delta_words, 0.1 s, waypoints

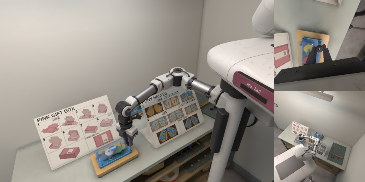R -103 633 607, -1 100 0, 79 1 -61, 21. Base. Camera 730, -4 46 89, 100 9 0

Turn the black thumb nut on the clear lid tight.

R down 2 tipaway 0 open 8
